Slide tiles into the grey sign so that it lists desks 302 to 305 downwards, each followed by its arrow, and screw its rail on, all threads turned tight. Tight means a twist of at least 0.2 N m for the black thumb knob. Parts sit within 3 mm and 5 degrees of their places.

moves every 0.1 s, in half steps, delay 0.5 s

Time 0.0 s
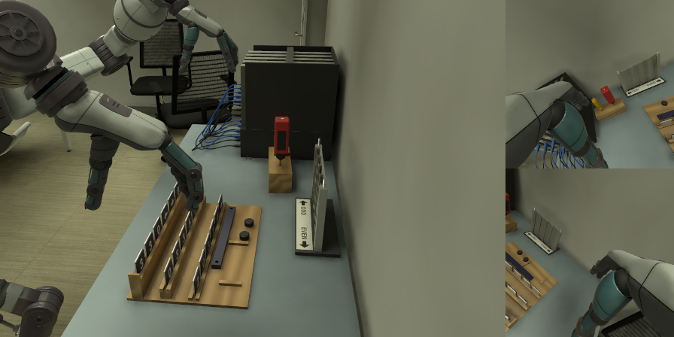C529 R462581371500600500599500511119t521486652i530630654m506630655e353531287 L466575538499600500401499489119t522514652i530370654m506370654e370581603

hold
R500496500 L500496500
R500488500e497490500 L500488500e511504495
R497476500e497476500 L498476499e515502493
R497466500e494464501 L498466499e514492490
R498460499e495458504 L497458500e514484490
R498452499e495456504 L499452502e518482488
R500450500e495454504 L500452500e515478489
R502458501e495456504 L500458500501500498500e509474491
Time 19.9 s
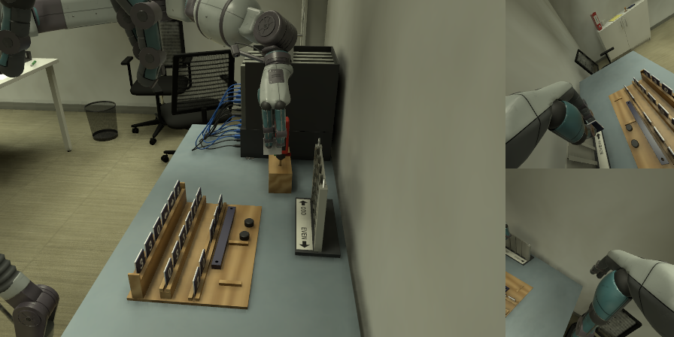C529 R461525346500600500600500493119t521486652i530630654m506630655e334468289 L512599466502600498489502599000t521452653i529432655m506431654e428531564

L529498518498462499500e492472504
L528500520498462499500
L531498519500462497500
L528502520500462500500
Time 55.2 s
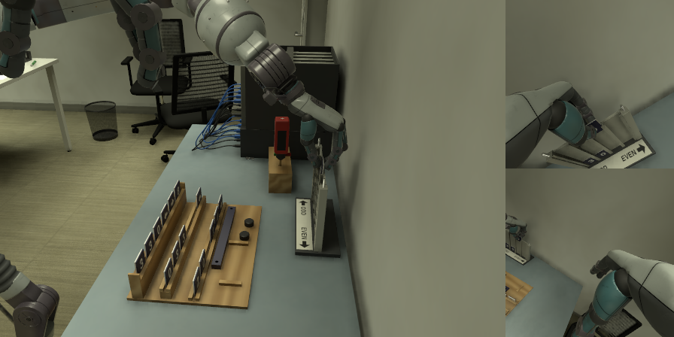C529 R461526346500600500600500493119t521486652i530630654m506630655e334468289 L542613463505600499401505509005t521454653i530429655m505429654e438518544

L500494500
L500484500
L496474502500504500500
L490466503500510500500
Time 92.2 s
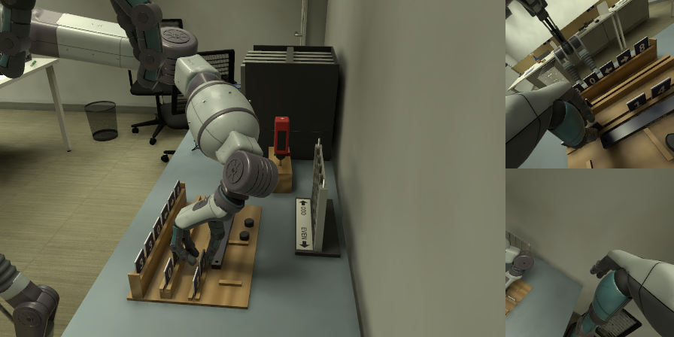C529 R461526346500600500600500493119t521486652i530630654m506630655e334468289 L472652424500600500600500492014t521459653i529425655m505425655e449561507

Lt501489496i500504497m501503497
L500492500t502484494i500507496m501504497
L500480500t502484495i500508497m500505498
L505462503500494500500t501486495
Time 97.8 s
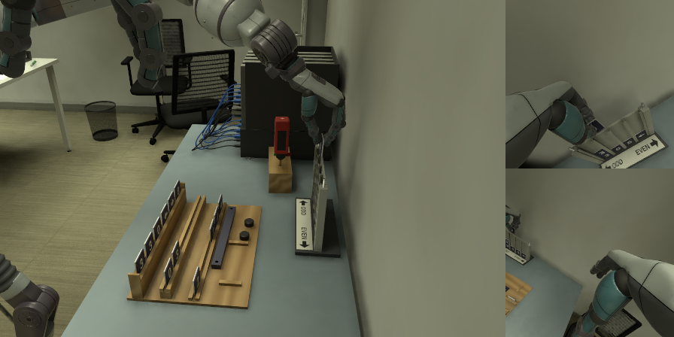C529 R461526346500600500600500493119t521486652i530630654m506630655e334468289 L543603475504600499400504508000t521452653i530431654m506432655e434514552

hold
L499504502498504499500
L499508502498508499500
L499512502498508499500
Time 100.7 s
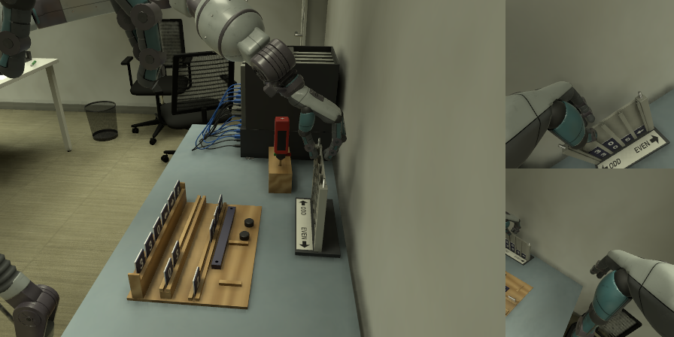C529 R461526346500600500600500493119t521486652i530630654m506630655e334468289 L543612475505600499401505512015t521460653i529424655m505425654e434519553

L500486500
L498474499500504500500e496484502
L491466499500510500500e489474509
L484466498500518500500e486480517
L478478499502528501500
L473492500502536501500
L474496499500538500500
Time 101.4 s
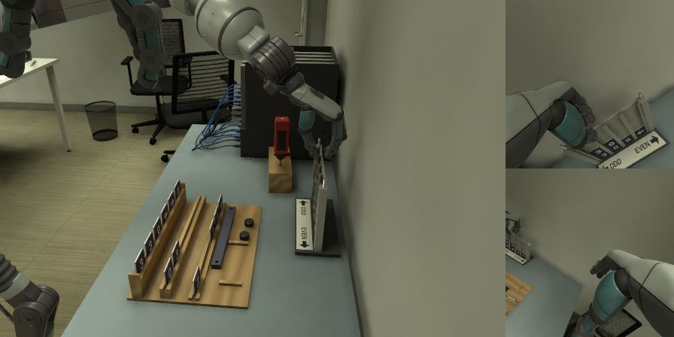C529 R461526346500600500600500493119t521486652i530630654m506630655e334468289 L543611475505600498401505512015t521460653i530425655m505425654e434519553

L472500498500538500500
L471500499502538501500
L471500499500538503500
L472500498499538502500e487522522
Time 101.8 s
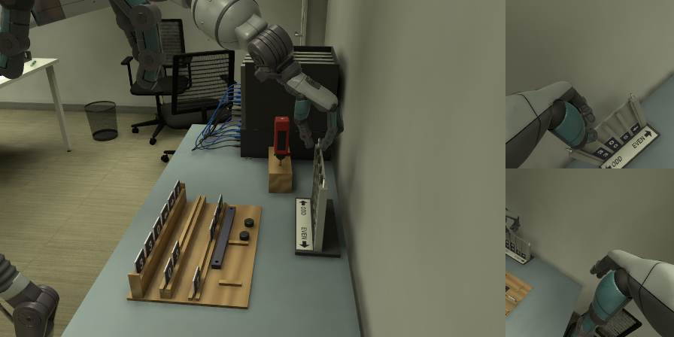C529 R461526346500600500600500493119t521486652i530630654m506630655e334468289 L538604475505600499405505532015t521460653i530425655m505425654e430515558

L471502497499538502500
L472502498500538500500
L471508499502538501500
L471508499502538501500
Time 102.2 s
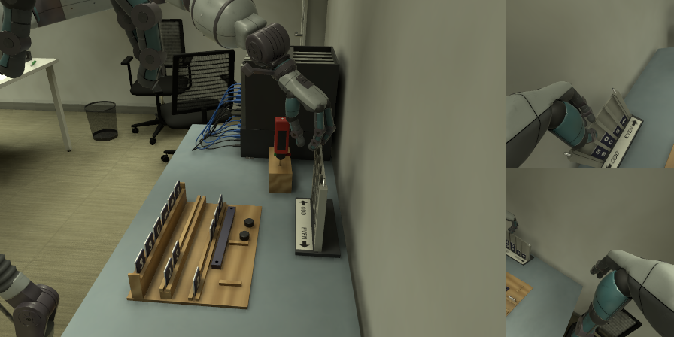C529 R461526346500600500600500494119t521486652i530630654m506630655e334468289 L532604474505600498418505557015t521460653i530425655m505425654e427519563

L472508498500538503500
L472510498500538503500
L472512498500538500500e502528501
L472516498500536500500e504524498
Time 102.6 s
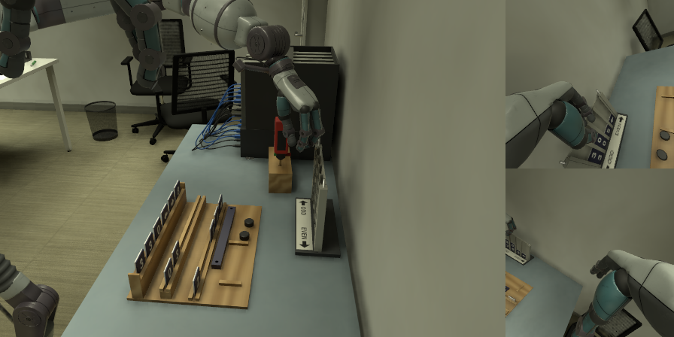C529 R461526346500600500600500493119t521486652i530630654m506630655e334468289 L526605473504600498437505578015t521460653i530425655m505425654e425525567

L472518498502536501500e507526493
L472518498502538501500e510526490
L471520497502538501500e507524490
L472522498502538501500e509522487
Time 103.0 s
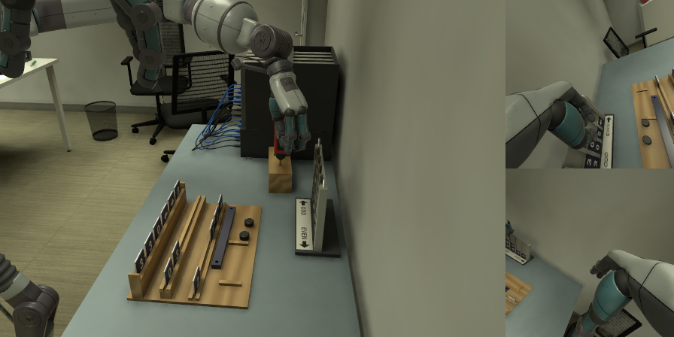C529 R461526346500600500600500493119t521486652i530630654m506630655e334468289 L520607473504600497462504592015t521460653i530425655m505425654e425532568

L472520498502538501500e509520487
L471522497500538503500e514520483
L472522498502538501500e511516484
L472520498502536501500e513514482
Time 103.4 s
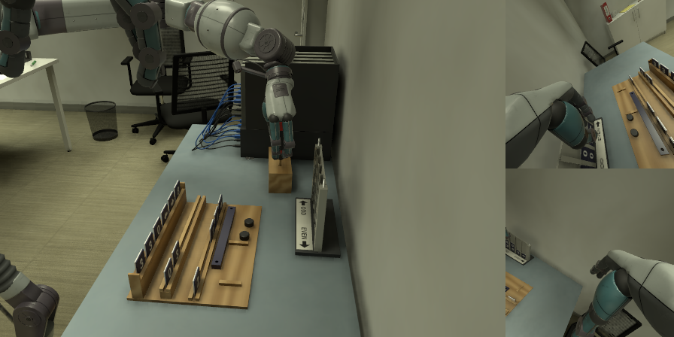C529 R461526346500600500600500493119t521486652i530630654m506630655e334468289 L514611472503600497489503599015t521460653i530425655m505425654e426538567

L472518495502536501500e514512480
L472522498502538501500e515512479
L474520499502538501500
L472520498502538501500
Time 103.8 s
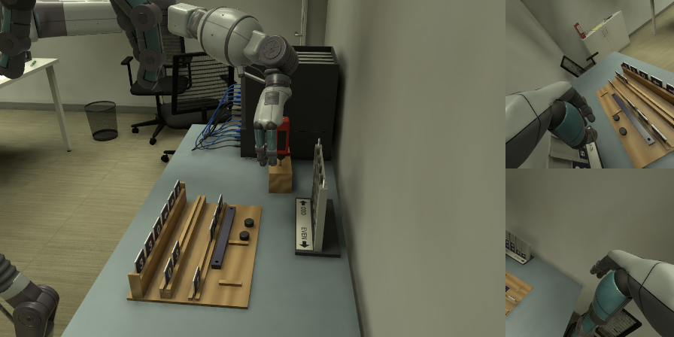C529 R461526346500600500600500493119t521486652i530630654m506630655e334468289 L508615472502600497517503598015t521460653i530425655m505425654e428542565

L471522497503538500500
L472520498503536500500
L471520497502536501500e516504477
L472520495503538502500
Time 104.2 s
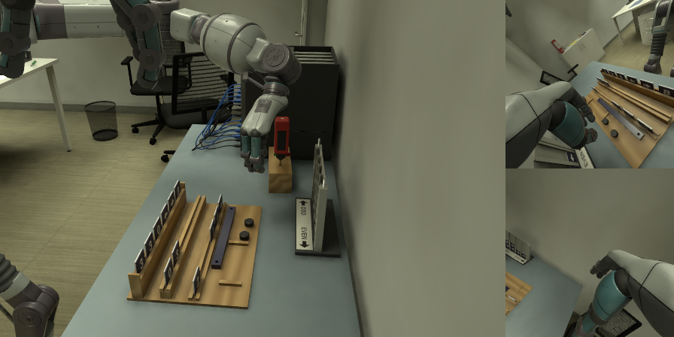C529 R461526346500600500600500493119t521486652i530630654m506630655e334468289 L502619471501600497544503590015t521460653i530425655m505425654e430544561

L473520496503538500500
L473520496502538501500
L471520497502538501500
L471518497503538500500e512500479
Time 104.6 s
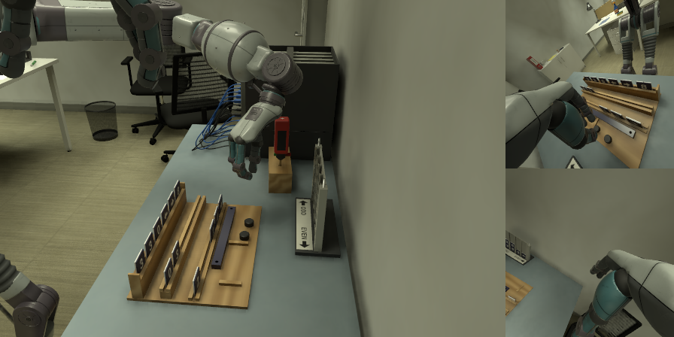C529 R461526346500600500600500493119t521486652i530630654m506630655e334468289 L496623471501600497564502577015t521460653i530425655m505425654e432547558

L472518498503536500500e511496481
L473518496502536501500e512500479
L471522497502538501500e511506481
L472522498503538500500e508506481
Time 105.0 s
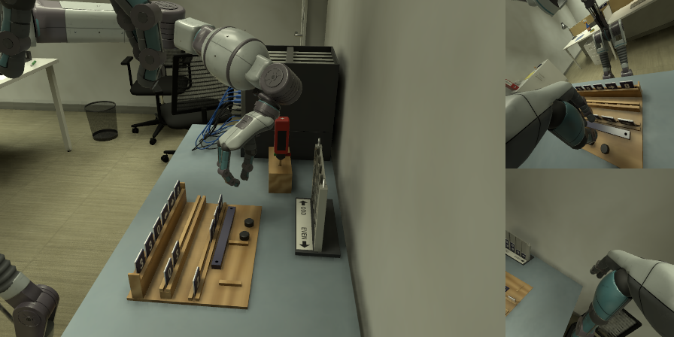C529 R461526346500600500600500493119t521486652i530630654m506630655e334468289 L489628470500600498585501552015t521460653i530425655m505425654e435549553

L472522498503538500500e508504481
L472526498502536501500e508506481
L473534496502532501500e507512483
L481536496502526501500e506512485
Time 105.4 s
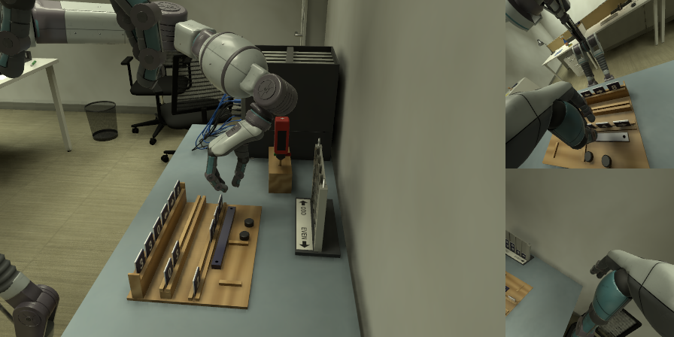C529 R461526346500600500600500493119t521486652i530630654m506630655e334468289 L484632469500600498595501530015t521460653i530425655m505425654e437549550

L487536498502518501500
L493532500500508500500
L500518500
hold
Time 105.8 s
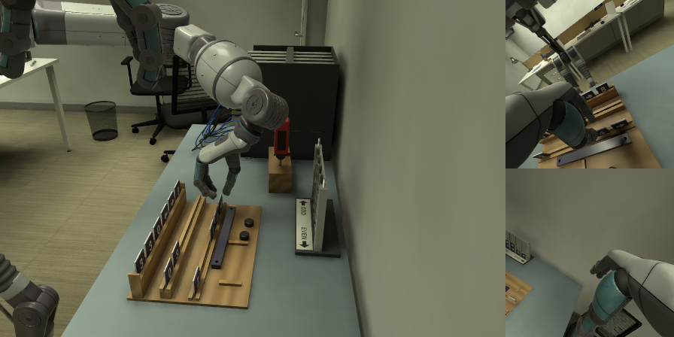C529 R461526346500600500600500493119t521486652i530630654m506630655e334468289 L477638469500600500600500500015t521460653i530425655m505425654e439551546

L500500500
hold
hold
L500506500
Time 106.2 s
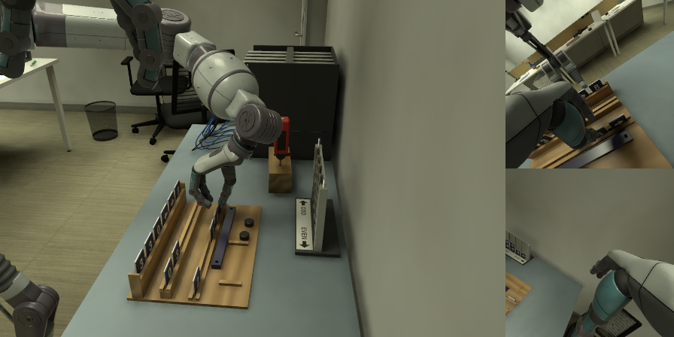C529 R461526346500600500600500493119t521486652i530630654m506630655e334468289 L475644469500600500600500492015t521460653i530425655m505425654e439553544

L500514500
L498526499
L498534499
L500532500
L500524500t500498500i500502500m500501500e503504492
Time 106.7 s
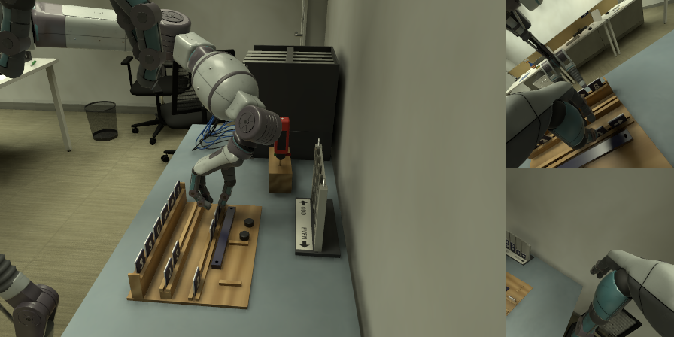C529 R461526346500600500600500493119t521486652i530630654m506630655e334468289 L475645469500600500600500492015t521460653i530425655m505425654e439554544

L500512500t500495500i500505500m500504500e503498495
L500506500t500495500i500505500
L500502500t500495500i500506500m500504500
Lt500495500i500506500m500505500
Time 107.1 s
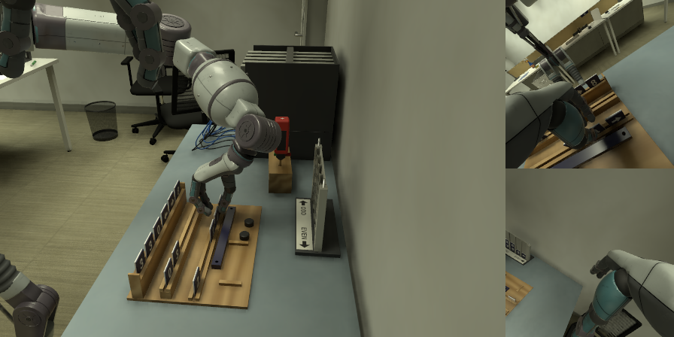C529 R461526346500600500600500493119t521486652i530630654m506630655e334468289 L475651469500600500600500492015t521460653i530425655m505425654e439558542

Lt500495500i500506500
Lt500500499i500501499m500502500
L500500500t501494498i499504498
L500492500t501488496i499507497m501502499
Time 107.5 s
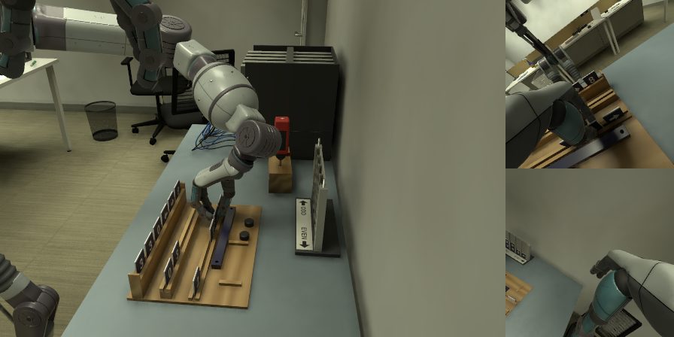C529 R461526346500600500600500493119t521486652i530630654m506630655e334468289 L475653468500600500600500492005t521455653i530430655m505429654e440558542

L501480498t502484495i499510497m501503498
L506462499500494500500
L510452500500486500500i500510496m500505497
L517452500500476500500m500505498
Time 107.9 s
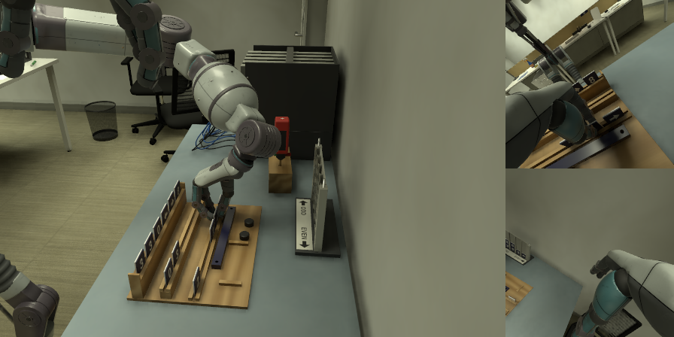C529 R461526346500600500600500493119t521486652i530630654m506630655e334468289 L475653468500600500600500492003t521454653i530432655m505431655e440557542

L523458499500468500500e496482512
L527466500500464500500e495482514
L529468496497462500500e494488515
L527474497497462500500e493494517
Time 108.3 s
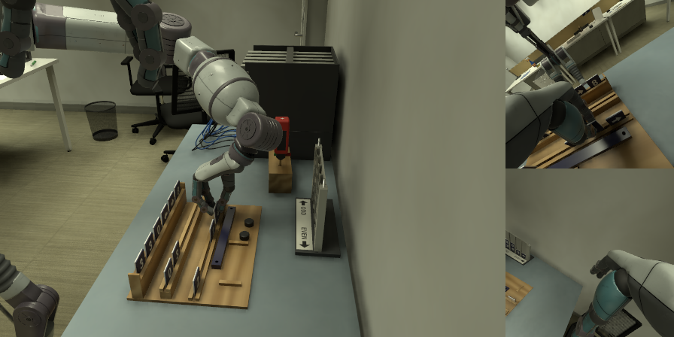C529 R461526346500600500600500494119t521486652i530630654m506630655e334468289 L476646468500600500600500497000t521453653i530433655m506431654e439555544

L528472498498462499500
L527472500500462500500
L527474500497462500500
L528474498498462499500
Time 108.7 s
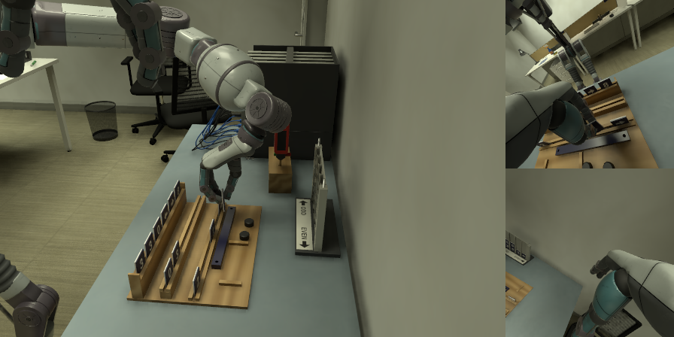C529 R461526346500600500600500493119t521486652i530630654m506630655e334468289 L482638468500600500597500523000t521453653i530433655m506431654e438552547

L528474498498462499500e492488519
L528472498498462499500e492484519
L527472497498462499500e489488519
L527472497498462499500e489490519
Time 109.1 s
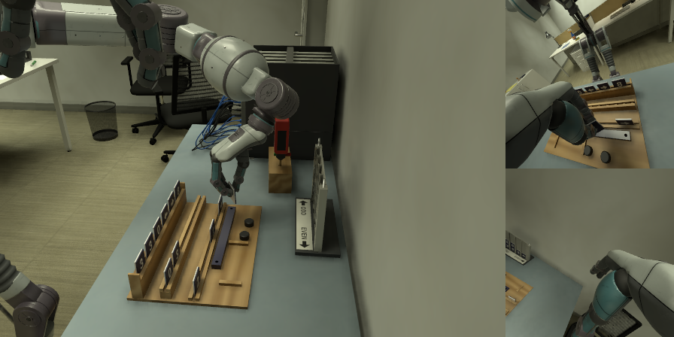C529 R461526346500600500600500493119t521486652i530630654m506630655e334468289 L488632467500600499587500549000t521453653i530433655m506431654e436550550

L527474500497462500500e488488521
L527476500497464500500
L527474497498464499500
L527472497498462499500
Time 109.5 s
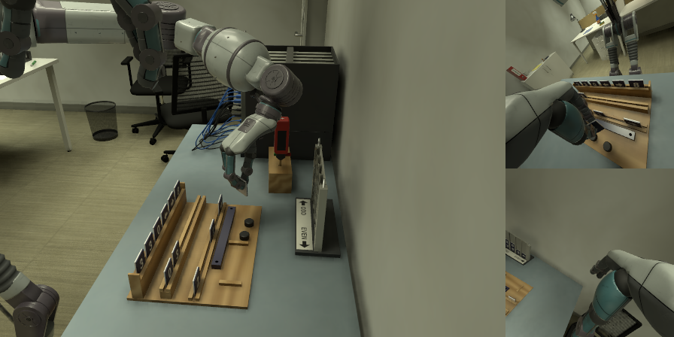C529 R461526346500600500600500493119t521486652i530630654m506630655e334468289 L494626467501600499570500572000t521453653i530433655m506431654e435548554

L528472498498462499500
L528472498498462499500e489480519
L528474498498462499500e490476518
L527474500498462499500e487478518
